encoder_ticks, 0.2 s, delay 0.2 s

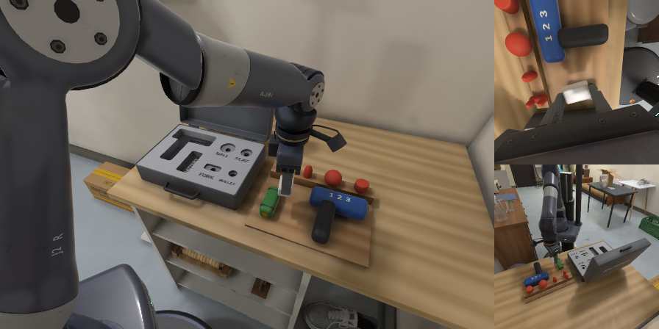R joints -16 37 76 0 67 56, 534 135 104, 0 -1 -100, -64 -77 1, 49. Torso joints 387. Camera 279 -179 517, 32 66 -67, 89 -46 -3
1867,2472,2917,2045,2806,2684,49,387

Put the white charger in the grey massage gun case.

1780,2466,2901,2051,2833,2579,39,387
